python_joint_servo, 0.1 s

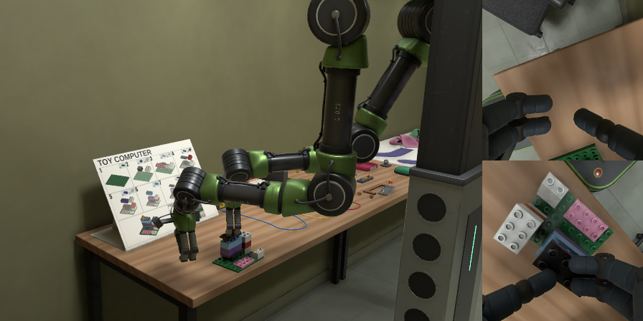R joints -54 22 65 -40 -90 -85, 439 155 88, 1 0 -100, -77 64 0, 11, tips 0 -14 128, 12 14 130, -12 14 130. L joints 25 -7 98 33 -67 123, 447 331 67, 0 0 -100, 90 -44 0, 19, tips 0 19 129, 12 -18 131, -12 -17 130. Torso joints 738. Base. Camera -494 1161 672, 64 -72 -26, -74 -67 2
right.servo_j([-0.948, 0.387, 1.133, -0.702, -1.572, -1.476])
right.gripper.move(0.011)
right.move_thumb(0.000, -0.014, 0.128)
right.move_index(0.012, 0.014, 0.130)
right.move_middle(-0.012, 0.014, 0.130)
left.servo_j([0.434, -0.126, 1.714, 0.574, -1.167, 2.141])
left.gripper.move(0.019)
left.move_thumb(0.000, 0.019, 0.129)
left.move_index(0.012, -0.018, 0.131)
left.move_middle(-0.012, -0.017, 0.130)
torso.move(0.738)
base.move(0.000, 0.000, 0.000)

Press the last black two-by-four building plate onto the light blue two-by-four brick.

right.servo_j([-0.960, 0.386, 1.115, -0.725, -1.567, -1.462])
right.gripper.move(0.000)
right.move_thumb(0.000, -0.008, 0.125)
right.move_index(0.012, 0.009, 0.128)
right.move_middle(-0.012, 0.010, 0.128)
left.gripper.move(0.020)
